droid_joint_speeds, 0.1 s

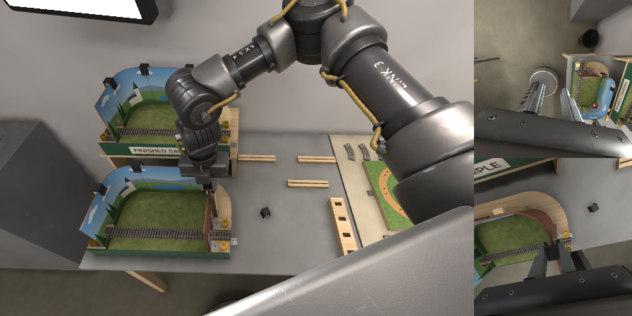R joints 100 7 -114 108 -65 3 31, 448 -63 239, 0 0 -100, -37 -93 0, 23. L joints 164 59 -134 136 -84 39 -150, 330 401 498, 0 -1 -100, 82 -57 0, 31. Torso joints 930. Base. Head -20 52. Camera 121 -25 769, 58 -21 -79, -34 -94 0

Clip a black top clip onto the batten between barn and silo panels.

[-0.05, 0.00, -0.03, -0.01, 0.02, -0.05, -0.01, 1.00, 0.00, 0.01, 0.00, 0.00, 0.00, 0.00, 0.00, 0.71, 0.000, 0.000, 0.000, 0.00, 0.00, 0.00]
